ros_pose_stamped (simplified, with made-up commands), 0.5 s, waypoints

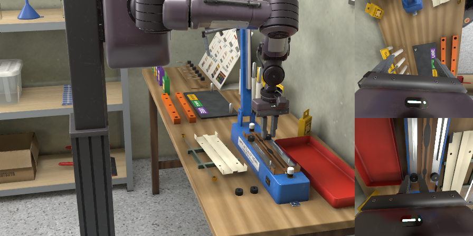R 461 -50 83, -1 0 -100, -100 -6 1, 22. L 411 304 281, 19 -11 -98, -94 27 -22, 110. Base. Camera -105 -1372 726, 18 91 -38, 98 -20 -1
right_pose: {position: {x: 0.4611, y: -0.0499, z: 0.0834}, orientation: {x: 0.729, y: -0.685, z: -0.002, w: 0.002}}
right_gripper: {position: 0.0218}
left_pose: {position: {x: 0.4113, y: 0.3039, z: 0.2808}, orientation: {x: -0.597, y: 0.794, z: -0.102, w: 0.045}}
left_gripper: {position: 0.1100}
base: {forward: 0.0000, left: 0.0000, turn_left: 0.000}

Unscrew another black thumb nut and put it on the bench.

right_pose: {position: {x: 0.4612, y: -0.0500, z: 0.0828}, orientation: {x: 0.987, y: -0.160, z: -0.002, w: 0.003}}
right_gripper: {position: 0.0001}
left_pose: {position: {x: 0.4115, y: 0.3041, z: 0.2806}, orientation: {x: -0.597, y: 0.794, z: -0.102, w: 0.044}}
base: {forward: -0.0001, left: 0.0000, turn_left: 0.000}
